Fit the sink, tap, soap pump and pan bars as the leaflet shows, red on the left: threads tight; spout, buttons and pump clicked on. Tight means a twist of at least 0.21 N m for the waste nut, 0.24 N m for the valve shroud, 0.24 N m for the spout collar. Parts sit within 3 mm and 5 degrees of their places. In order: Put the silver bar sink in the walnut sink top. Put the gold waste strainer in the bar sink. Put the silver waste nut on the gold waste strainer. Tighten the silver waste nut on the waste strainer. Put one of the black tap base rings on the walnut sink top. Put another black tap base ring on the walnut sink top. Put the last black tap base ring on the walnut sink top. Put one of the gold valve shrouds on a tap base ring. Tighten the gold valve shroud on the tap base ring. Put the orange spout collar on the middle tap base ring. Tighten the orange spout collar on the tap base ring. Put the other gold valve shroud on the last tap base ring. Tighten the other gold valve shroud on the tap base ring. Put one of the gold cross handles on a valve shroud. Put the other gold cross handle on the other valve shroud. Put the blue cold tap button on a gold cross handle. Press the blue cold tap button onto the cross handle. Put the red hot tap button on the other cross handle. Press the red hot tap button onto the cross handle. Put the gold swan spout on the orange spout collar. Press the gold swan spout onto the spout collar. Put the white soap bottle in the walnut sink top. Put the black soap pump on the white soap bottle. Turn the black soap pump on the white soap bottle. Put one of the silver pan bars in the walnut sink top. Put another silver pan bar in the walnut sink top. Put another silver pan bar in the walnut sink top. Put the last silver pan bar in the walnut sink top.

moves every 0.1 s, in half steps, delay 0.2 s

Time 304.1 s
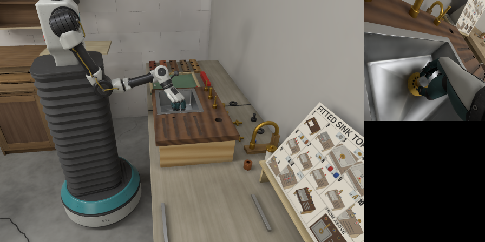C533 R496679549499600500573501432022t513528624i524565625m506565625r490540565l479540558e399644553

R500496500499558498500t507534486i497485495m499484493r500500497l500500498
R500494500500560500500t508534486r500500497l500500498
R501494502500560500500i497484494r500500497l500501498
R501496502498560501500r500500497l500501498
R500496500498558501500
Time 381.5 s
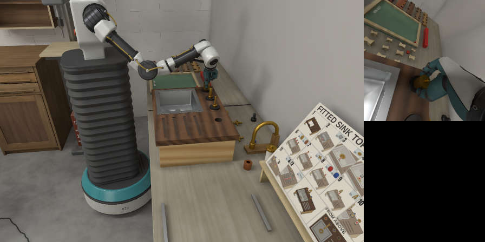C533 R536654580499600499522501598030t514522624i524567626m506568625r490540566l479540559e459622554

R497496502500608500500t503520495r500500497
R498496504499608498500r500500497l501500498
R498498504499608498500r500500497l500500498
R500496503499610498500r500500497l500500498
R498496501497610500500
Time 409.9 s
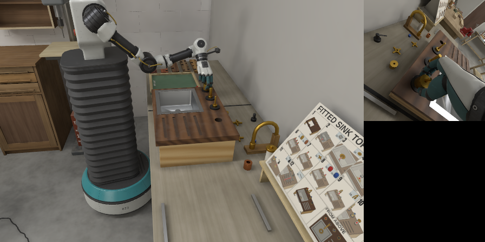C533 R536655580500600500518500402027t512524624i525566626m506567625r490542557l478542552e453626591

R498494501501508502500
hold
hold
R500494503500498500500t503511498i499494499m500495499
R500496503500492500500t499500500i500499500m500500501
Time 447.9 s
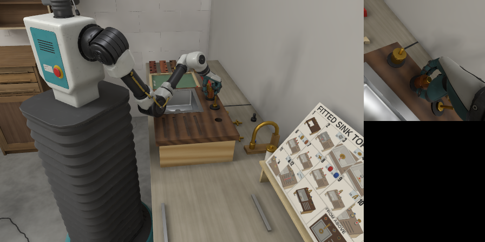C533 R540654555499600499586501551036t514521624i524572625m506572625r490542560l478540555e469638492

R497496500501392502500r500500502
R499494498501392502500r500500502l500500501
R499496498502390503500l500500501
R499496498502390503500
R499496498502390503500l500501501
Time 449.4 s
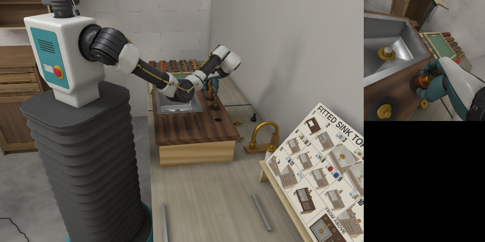C533 R540654555498600500439499579036t515521624i524572625m506572625r490540566l478539560e498619489

R499498498
hold
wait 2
R496496501502502499500t500511500i500495500m500490500
R494496499502506499500
R496496498500520500500t500502500i500495500m500495500
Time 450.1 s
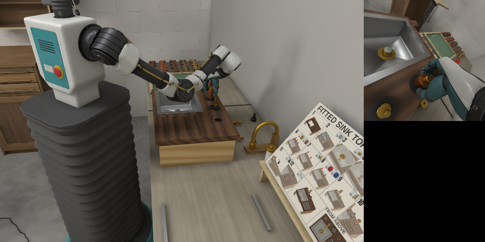C533 R540654555498600499439499579036t515521624i524572625m506572625r490540566l478539560e498619489

R496498498497538500500t501504499i499497499m500499499
R496498498497568500500t503513496i499494498m500495497r500500498l501500498
R496498498499592498500t504521494i499491497m500492496r500500497
R496498498499606498500t504521494m500491496r500500497l501500497
R496496501499608498500i498490498r500500497
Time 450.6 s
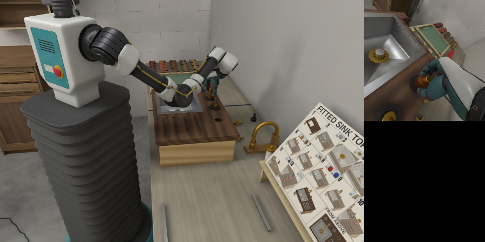C533 R540654556499600499454500589030t513523625i524569626m506568626r490540566l479539559e496624483

R496496501499610498500r500500497l500500498
R496496501499610498500r500500497l500500498
R496496501499610498500r500500497l500500498
R497496502499608498500
R497496502497610500500r500501497l500501498
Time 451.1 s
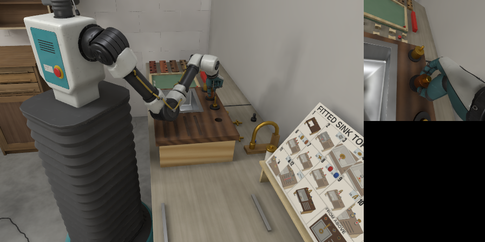C533 R540654555498600500549501587028t514525624i524569625m506568625r490540561l479539555e481636480

R497496502497610500500
R497496502496610498500
R497496502496610498500m499491497r499501499l500501498
R497496502496610501500
R498496501496610501500
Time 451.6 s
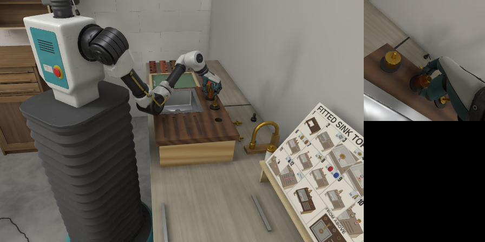C533 R540654555498600501599502513028t514525624i524569625m506567625r491541557l479540553e466636497

R498496501496610501500r500501499
R498494501497602500500
R498494501497568500500
R497494500497532500500
hold
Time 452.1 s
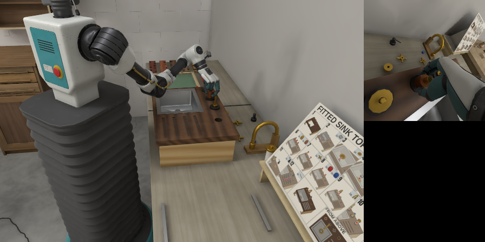C533 R539654555499600500572501430028t513525624i524568625m505567625r490542556l478541551e470623514

hold
hold
R498494501501496502500t502510498i499495499m500496499
R498496501501492502500t499500500i500499500m500500501
R497496500500478500500t500498500i500502500m500502500
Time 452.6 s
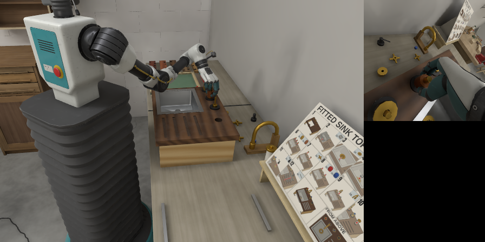C533 R539654555499600500561500421028t514525624i524568625m505567625r490542556l478541551e472620516

R497496500498460501500t500497500i500504500m500503500
R496496501500432503500i500503500
R497496500501408502500
R496496498503394500500
R496496498502392499500t501500500m500501500r500498502l500499502
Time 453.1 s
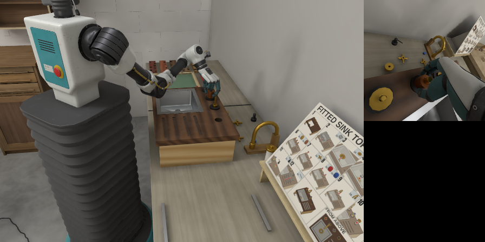C533 R540654556498600500584502446035t513521624i523572626m505571625r490542556l478541551e469625512

R497496500502392499500m501501500r500498506l500498505
R499498498502392499500m501501500
R497496500503390500500t501500500m501501500
R497496500503390500500r500500502l501500502
R497496500503390500500r500500502
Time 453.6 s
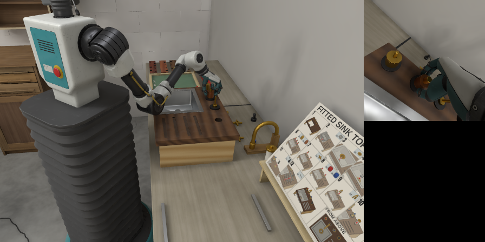C533 R540654555499600499594501535036t514521624i523572626m506572625r490540562l478539555e467637495

R497498500501392502500r500500502l501500502
R497496500501392502500r500500502l500500502
R497496500501392502500r500500502
R497496500501390502500r500500502l500500502
R499496498502390503500
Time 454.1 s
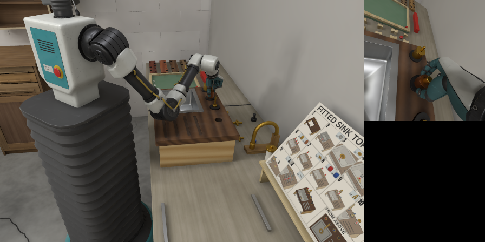C533 R539654555499600499529501596036t515521624i523572626m506572625r490540565l479539558e483635479

R500494500502392503500
R499494498502398503500
R496494501501432502500
hold
R496496498500494500500
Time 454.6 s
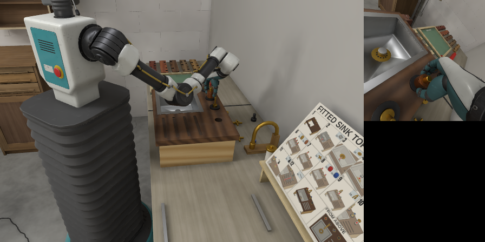C533 R540654556498600500443499582036t515521624i523572626m506572625r490540566l478539560e497622486

hold
R498496497
R499496498500502500500t500510500i500494500m500495500
R499496498500504500500
R497496500499514498500t500499500i500494500m500495500
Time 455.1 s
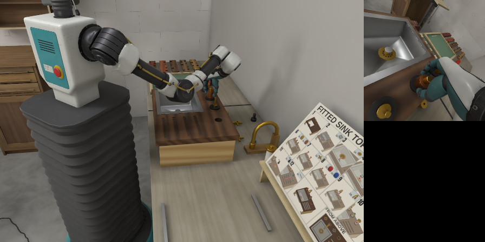C533 R539654555498600500438499579036t515521624i523572626m506572625r490540566l478539560e498619489

R496498498499528498500t500504499i500496499m500498499
R496498498499552498500t501513497i499493498m500495498r500500498l500500498
R499498498499580498500t503522494i499491497m500493497r500500497l501500497
R497498500500600500500t504522494i498489497m499491497r500500497
R497496500500608500500r500500497l501501497
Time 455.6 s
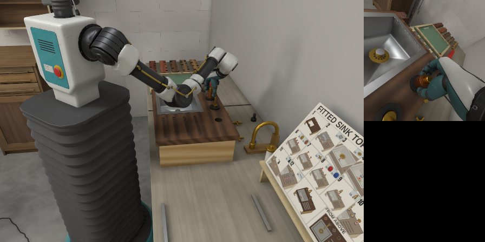C533 R540654555499600499460500592029t514525624i524568626m507569625r490540565l478539559e496623484

R496496501500610500500r500500497
R498496501499610498500r500500497l500500498
R498496501497610500500r500500497l500500498
R498496501497610500500
R498496501497610500500r500501497l500501498
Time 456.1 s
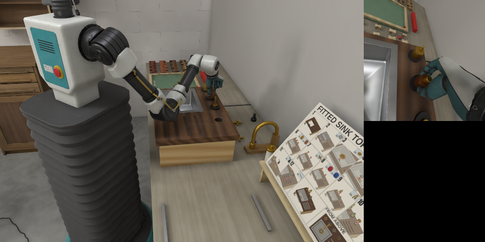C533 R540654555498600500549501587028t515525624i524569626m506568625r490540560l479540555e483635478

R497496500496610498500
R498496501496610498500
R498496501496608498500r500501499l500501499
R498496501497610500500
R499496498497610500500
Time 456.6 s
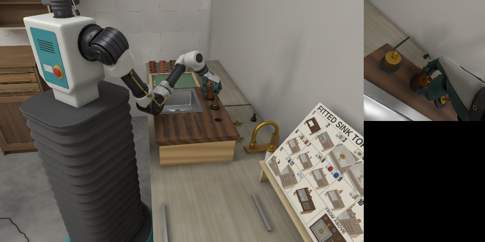C533 R539654555498600500599502513028t515525624i524568626m506568625r490541557l478541552e466637495

R500496500497610500500r499501499l500500499
R500496500497610500500
R499494498497588500500
R498494497498548501500
R498494497498516501500
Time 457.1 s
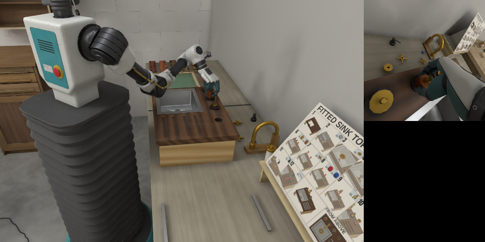C533 R540654556499600500571501429028t514525624i524568626m505568625r490542556l478542551e469624513

hold
hold
R499496498500498503500t503516496i499492498m500494498
R499496498501494502500t501505499i500497499m500498499
R499496498500480500500t500499500i500501500m500501500
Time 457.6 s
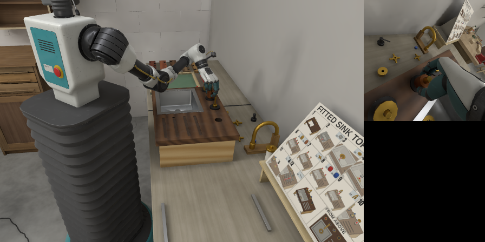C533 R539654555499600500561500421028t514525624i524568626m505568625r490542556l478541551e472620516

R497496500500460500500t500497500i500503500m500503500
R497498500500432500500t499497500i500504500m500504500
R497498500501408502500
R496498498501394502500
R496496498503392500500r500499502l500499501
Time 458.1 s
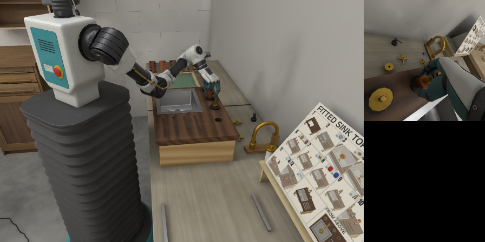C533 R540654555498600500584501446035t514521625i524572625m505571625r490542556l478541551e469625512

R496496498502390499500t501501500r500499504l500499504
R497496500502390499500m501500500l500499503
R497496500502392499500r500499506l501499505
R497496500503392500500l501500503
R497496500501392502500r500499505l500501503
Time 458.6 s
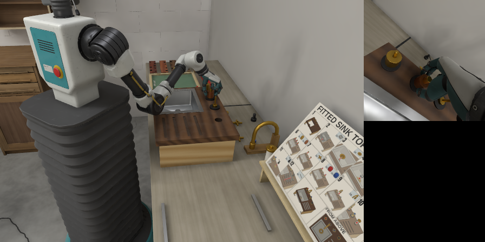C533 R540654555499600499597502526036t514521625i524573625m506572625r490541559l478540554e467637495

R497498500501390502500r500500502l500500502
R497498500501390502500r500500502
R497496500502390503500
R499494498502392503500l501500501
R499496498502392503500
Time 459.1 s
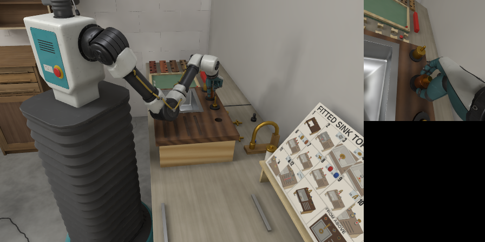C533 R539654555500600499529501596036t515521625i524573625m506572625r490540566l478540558e483635479

R499496498501392502500l501499501
R498496501501398502500
R496494501501430502500
R496494501501470502500
hold
